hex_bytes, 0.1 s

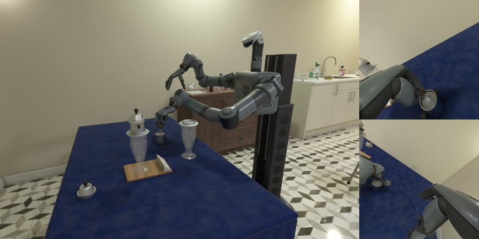R -28 182 1415, 0 100 0, -98 0 -19, 96, tips 17 -13 122, 29 106 124, 6 107 125, -18 107 121. L -120 378 1159, -17 98 -1, 79 14 59, 0, tips 16 -41 123, 24 -57 125, 6 -56 124, -14 -43 56. Base. Camera 1232, 0 28 96, 100 1 0

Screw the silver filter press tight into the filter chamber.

8008008008008008000008008008008008008008008008008008008008067F784B7C17BC803FFF800800800800800800800800800800800800800800800
